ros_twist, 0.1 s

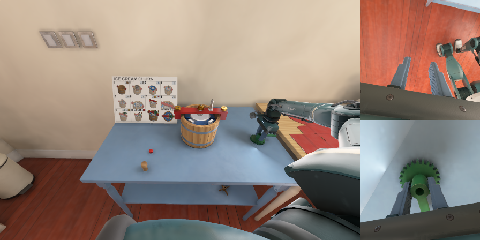R 398 -648 33, 1 2 -100, 91 -41 0, 30. L 387 331 331, 0 0 -100, -44 -90 0, 34. Base. Head -23 39. Camera 108 -33 562, 72 -30 -63, -39 -92 0

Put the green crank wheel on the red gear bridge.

right_twist: {linear: {x: 0.000, y: 0.000, z: 0.000}, angular: {x: 0.00, y: 0.00, z: 0.00}}
right_gripper: {position: 0.017}
left_twist: {linear: {x: 0.000, y: 0.000, z: 0.000}, angular: {x: 0.00, y: 0.00, z: 0.00}}
left_gripper: {position: 0.034}
cmd_vel: {linear: {x: 0.000, y: 0.000}, angular: {z: 0.00}}
head: {pan: 0.00, tilt: 0.00}
